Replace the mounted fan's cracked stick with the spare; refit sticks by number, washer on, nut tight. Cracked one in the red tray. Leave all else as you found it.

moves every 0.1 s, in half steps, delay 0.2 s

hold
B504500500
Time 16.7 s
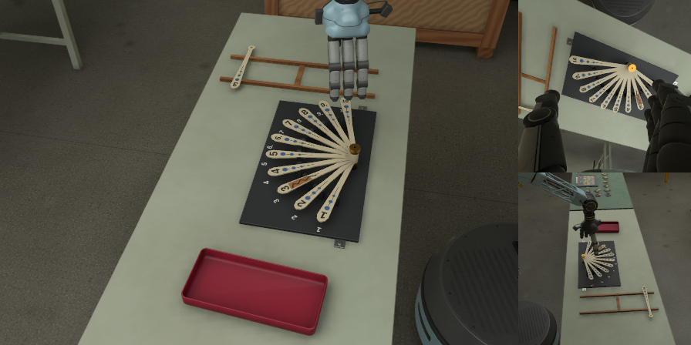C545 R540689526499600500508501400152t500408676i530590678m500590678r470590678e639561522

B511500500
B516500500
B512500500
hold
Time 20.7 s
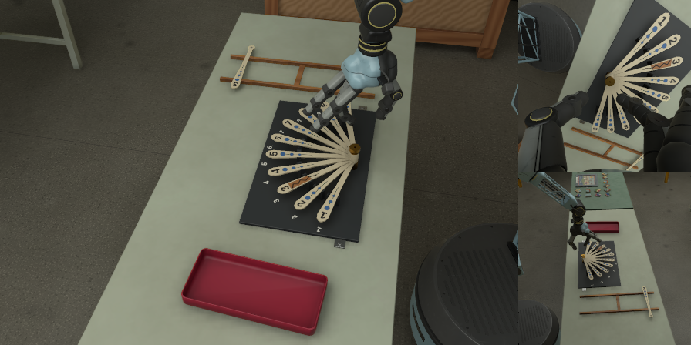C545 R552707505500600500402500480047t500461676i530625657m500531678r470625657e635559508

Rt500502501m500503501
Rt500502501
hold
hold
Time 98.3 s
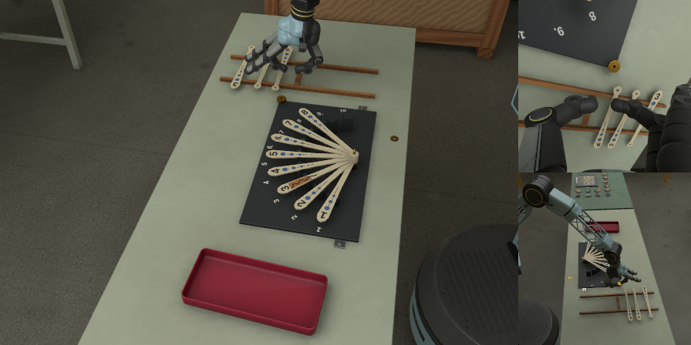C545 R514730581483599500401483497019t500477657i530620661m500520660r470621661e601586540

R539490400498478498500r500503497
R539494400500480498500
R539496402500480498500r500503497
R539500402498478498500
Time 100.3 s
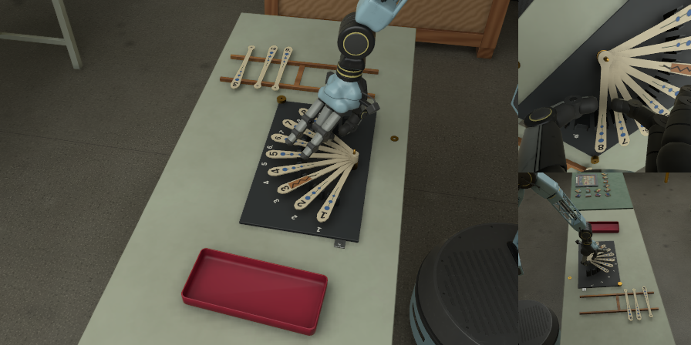C545 R539734518488599492418486444019t500477657i530623658m500520660r470623659e612572520

R500508500t500503500m500497500r500502498
R500514500t500505500m500495500
R500512500m500495500
R500504500t500504500m500495500
Rt500503500m500495500
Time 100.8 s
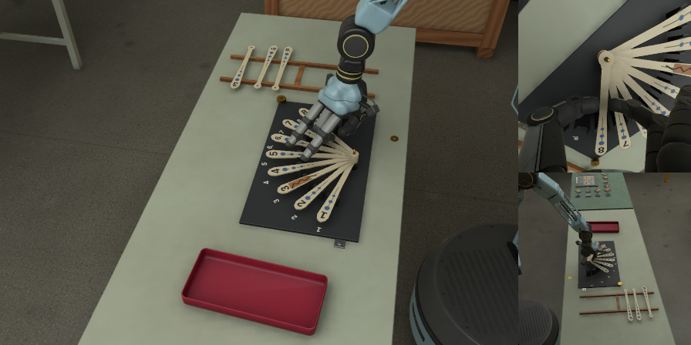C545 R538736518488599492418486444013t500480657i530623658m500517660r470622659e611573521

Rt500503500m500495500
Rt500504500m500495500
R500498500t500500499i500501499m500499499
R500488500t500501499i500499500m500496497r500501499
R500478500t500503498i500495504m500493495r500496503
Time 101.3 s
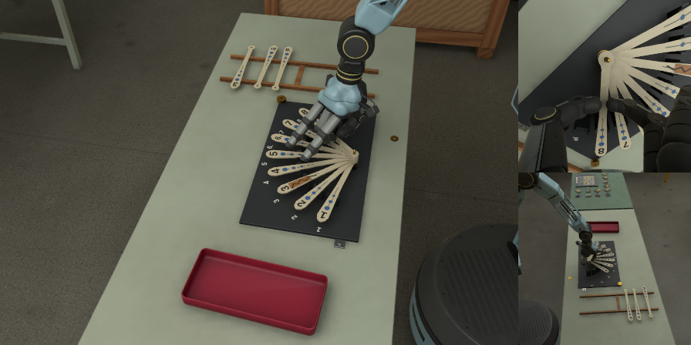C545 R538736518488599492418486444005t500483658i530623658m500512661r470622659e611573521

R500470500t500503498i500492506r500492506
R500472500t500504498i500493505m500492496r500492506
R498482500i500496503r500495503
R500492500i500499501r500499501
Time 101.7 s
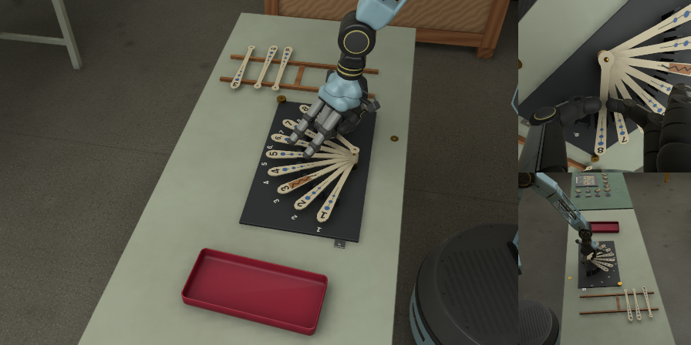C545 R539733518488599492418486444005t500483658i530614666m500512660r470615665e613571520

Rr500501499
hold
R500498502
R500490506500502500500
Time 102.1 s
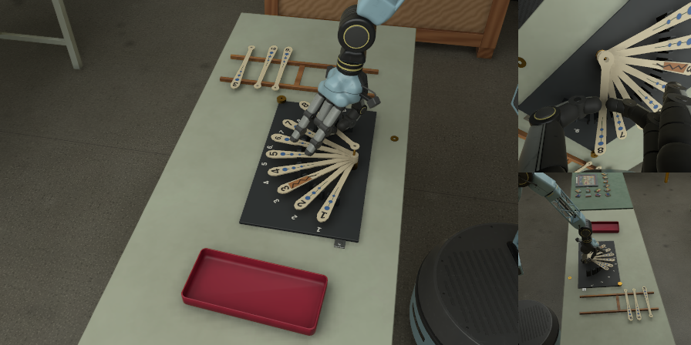C545 R538730518488599492418486444005t500483658i530608670m500512661r470606671e615570520

R497480514500506500500
R492470532500514500500
R486466551498522500500
R480468575498528500500
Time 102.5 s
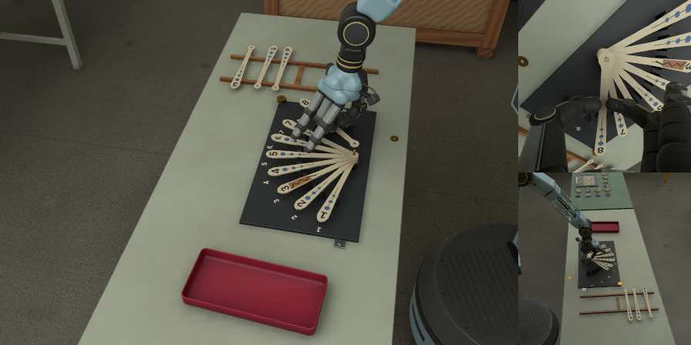C545 R538728519488599492417486446005t500483658i530609670m500512661r470603673e616569520

R476474593500530500500
R473484601500528500500
R473490601500526502500
R475496603502524502500
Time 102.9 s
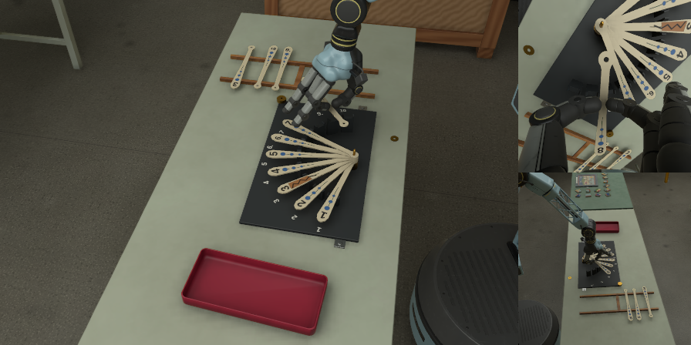C545 R534722534487599494409485462005t500483658i530609670m500512661r470603673e619568523

R475498601502522500500
R473504601502522500500
R473508603500522502500
R475512603500522502500
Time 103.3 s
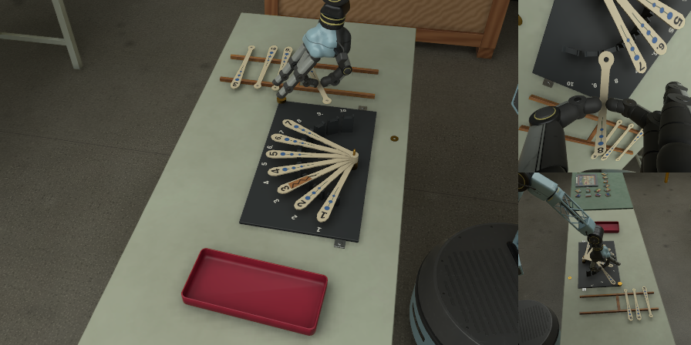C545 R529720555486599496403485479005t500483658i530609670m500512661r470603673e616572529

R475516601502524502500
R473522597502526502500
R475530595502526502500
R478538587502528502500
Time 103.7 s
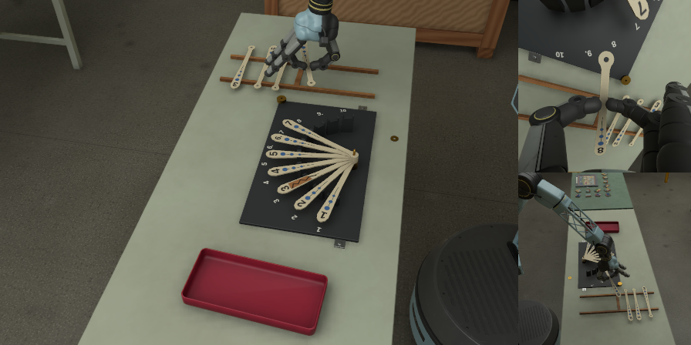C545 R523723577485599499401485496005t500483658i530609670m500512661r470603673e610578538

R482546573502528502500
R486552549502522502500
R492556532502514500500
R495552514502508500500
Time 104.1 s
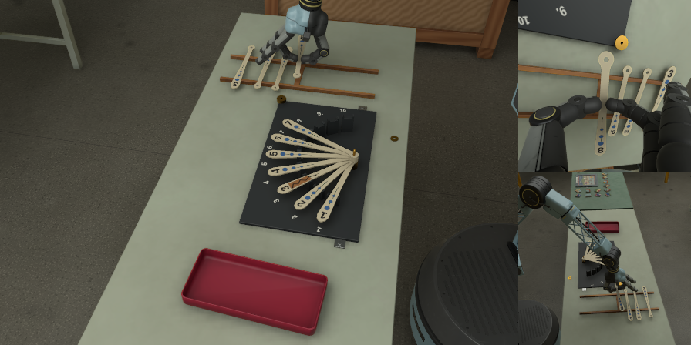C545 R519730595484599502403484516005t500483658i530609670m500512661r470603673e602587545

R500544504
R502534500
R500524500
R500516498
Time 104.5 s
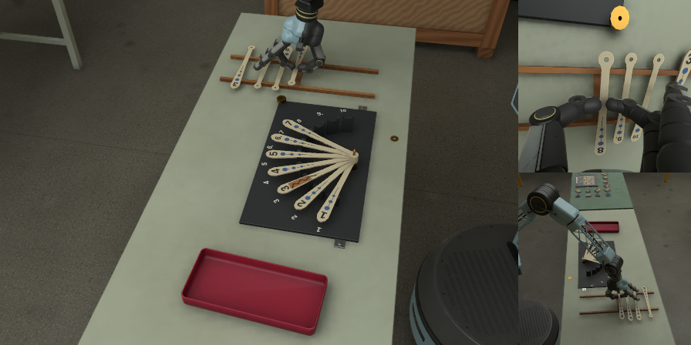C545 R517741600484599503404484522005t500483658i530609670m500512661r470603673e596594549

R500508498
hold
hold
hold
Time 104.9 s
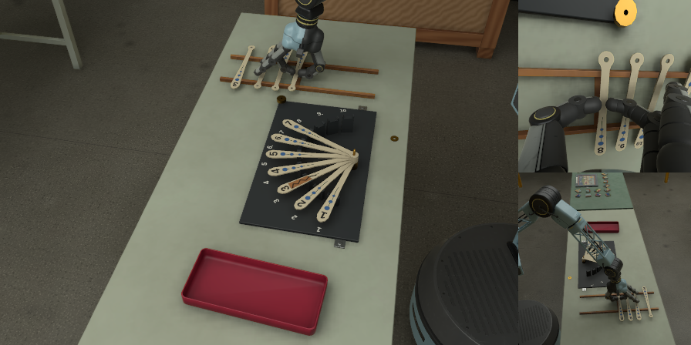C545 R518745600484599504404484522005t500483658i530609670m500512661r470603673e595596550

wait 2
R500502500t500502499m500496498r500502499
R500504500t500499500m500499500r500501500
R500504500m500501500
hold
R502500498t500498500m500502500r500499501
Ri500501499m500503500r500500501
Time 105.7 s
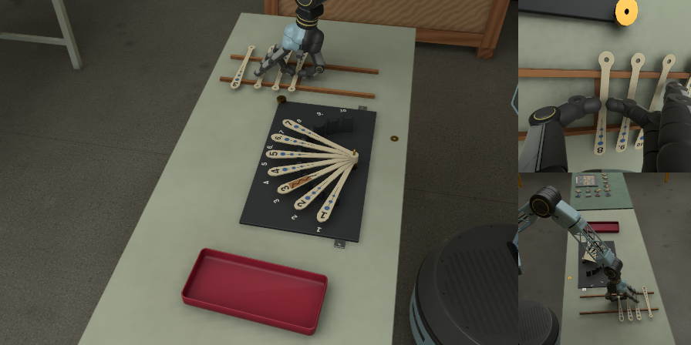C545 R517745600484599504404484522006t500483658i530609670m500512661r470603673e595596550

Rt500495500i500503498m500506500r500504498
R500498500t500495500i500509493m500507500r500509494
R502488498i500510492r500516489
R502476494500498500500t500499500i500506496r500511492
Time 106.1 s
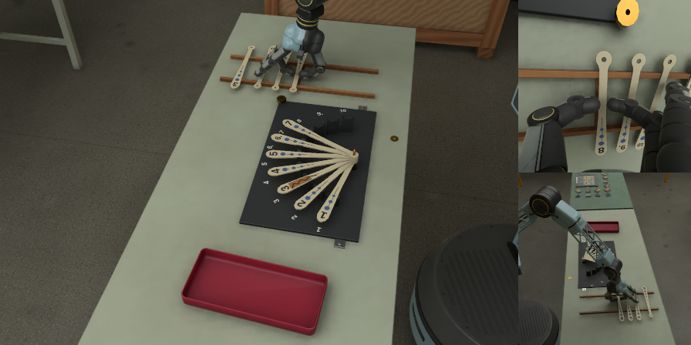C545 R518746600484599504404484522012t500480658i530610669m500515661r470602674e595596550

R503460482500488500500i500506496m500501499r500512490
R506452468500478500500i500505496
R510452450500472500500i500507494r500509492
R515458433498468498500r500509492
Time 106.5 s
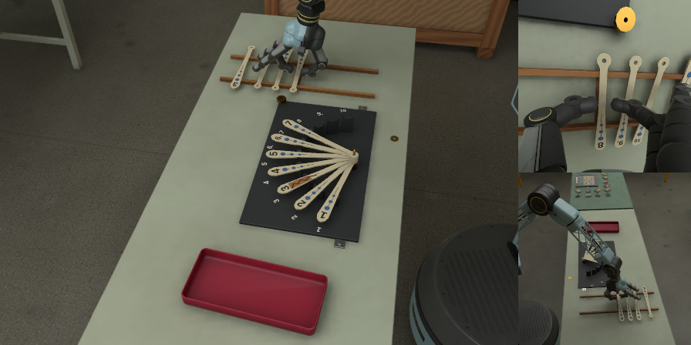C545 R518741598484599503403483519020t500477658i530618663m500520660r470615665e597593549

R516464415498464498500r500507494
R521470405500464498500r500503497
R523476399500466500500i500501499r500503497
R521482397498468500500
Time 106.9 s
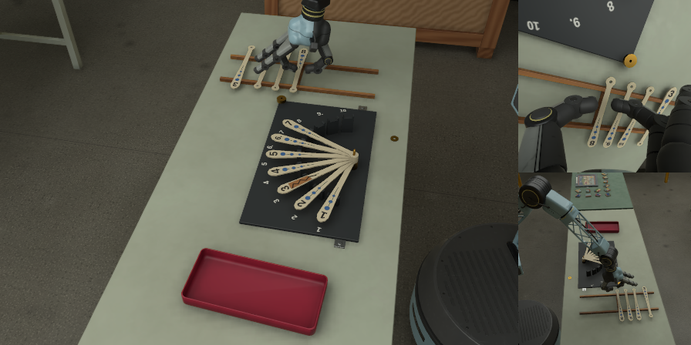C545 R521732584484599500401484496020t500477658i530624658m500520660r470622660e604585544

R521488397498470498500
R521490395498470498500
R519494395498470498500
R521496397500470498500i500502498
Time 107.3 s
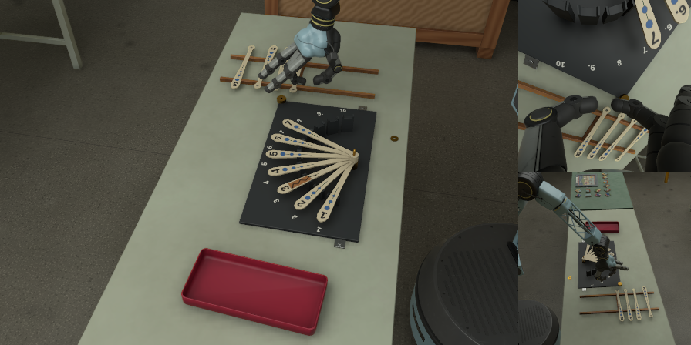C545 R525728563484599496405484473020t500477658i530623658m500520660r470624657e610577537

R521500395500470498500
R521502395498468498500
R519508403498468498500
R516510415500468500500
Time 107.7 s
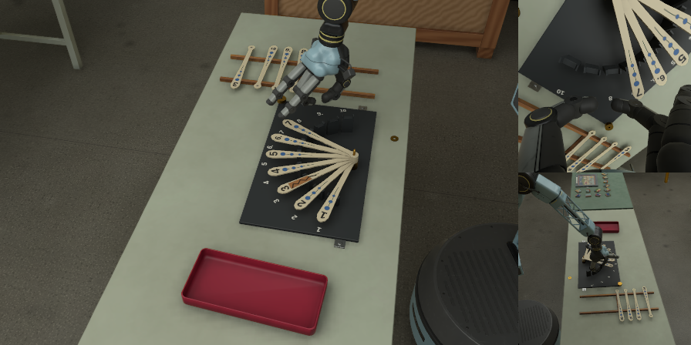C545 R530727541487599494413485452020t500477658i530623659m500520660r470625657e613573530

R516512427500468500500
R513512443498470500500
R510518460498476498500
R505518470500482498500
